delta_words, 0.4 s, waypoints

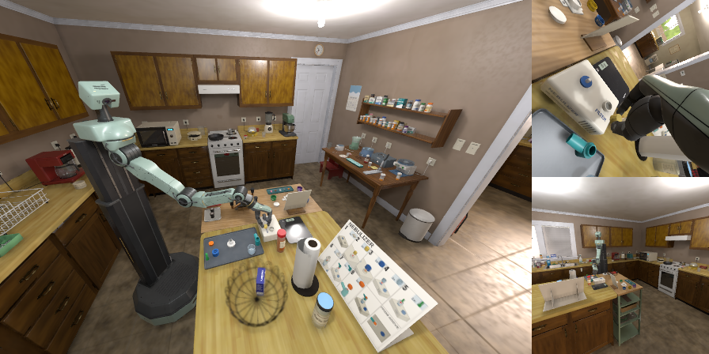R 5 785 805, 14 94 -31, 94 -2 35, 6, tips 20 39 149, 21 75 150, 8 53 76, -13 51 67. Base. Camera 1822, 1 49 87, 100 -1 0

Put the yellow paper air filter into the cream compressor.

R right 40 down 10 away 24 ccw 2 tipright 1 close 6t501512497i502489497m500500500r500500500 B500500500
